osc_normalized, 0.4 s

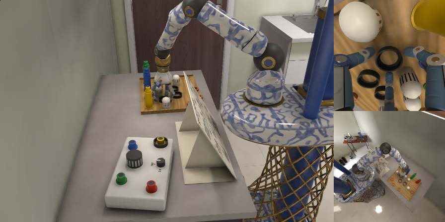R 446 -311 826, 0 0 -100, 66 -75 0, 65, tips 0 -40 147, 35 20 147, -35 20 147. Base. Camera 494 1039 1552, -4 -86 -51, -100 6 -3

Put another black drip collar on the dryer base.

[0.002, 0.000, -0.006, 0.000, 0.000, 0.000, 0.21, 0.000, 0.032, 0.000, -0.029, -0.014, 0.000, 0.025, -0.022, 0.000, 0.000, 0.000, 0.000]
